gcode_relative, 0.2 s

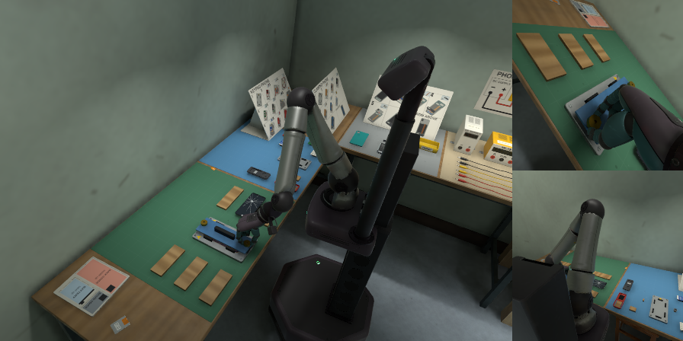R 321 309 47, -1 1 -100, 94 34 -1, 10, tips 14 29 124, 15 63 126, 7 45 63, -11 43 56, -22 42 51. Base. Camera 15 1042 1012, 29 -73 -62, -91 -40 5

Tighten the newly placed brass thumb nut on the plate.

G91 G1 X0.3 Y-0.2 Z0.7 A-0.2 B-0.3 C-19.1 S0.0
